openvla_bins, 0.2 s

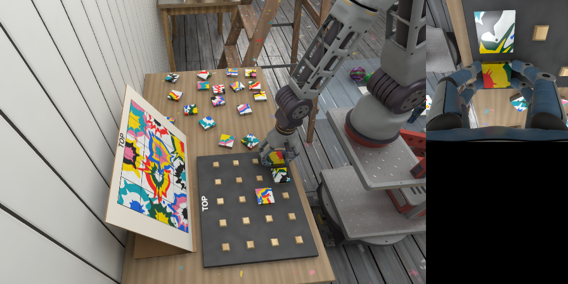R 213 54 870, 0 63 78, -100 7 -6, 48, tips 19 -32 146, 18 32 147, -18 32 146, -18 -32 147. Camera 746, -1 -63 -78

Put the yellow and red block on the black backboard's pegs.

128 127 127 128 128 128 100 128 127 128 128 129 128 128 129 128 128 127 128
